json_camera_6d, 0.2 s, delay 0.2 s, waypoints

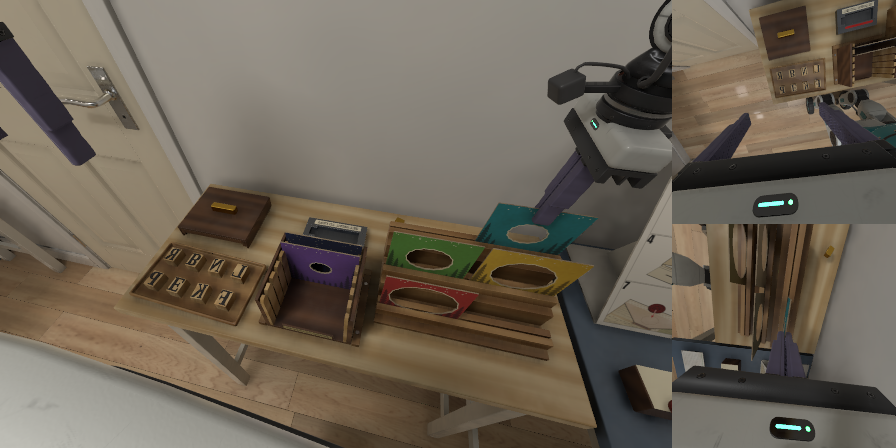R 323 -15 438, 1 63 77, 23 -75 62, 1. L -353 -96 325, 0 65 76, 96 22 -19, 128. Base. Camera 520, 0 -65 -76
{"right": {"position": [0.323, -0.015, 0.438], "rotation": [-0.974, -0.170, 0.148, 0.226, -0.754, 0.617], "gripper": 0.001}, "left": {"position": [-0.353, -0.096, 0.325], "rotation": [0.288, -0.726, 0.624, 0.957, 0.219, -0.188], "gripper": 0.128}, "base": [0.000, 0.000, 0.000]}

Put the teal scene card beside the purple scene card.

{"right": {"position": [0.323, -0.024, 0.427], "rotation": [-0.976, -0.166, 0.144, 0.220, -0.752, 0.622], "gripper": 0.000}, "left": {"position": [-0.353, -0.097, 0.324], "rotation": [0.289, -0.726, 0.624, 0.957, 0.219, -0.188], "gripper": 0.128}, "base": [0.000, 0.000, 0.000]}
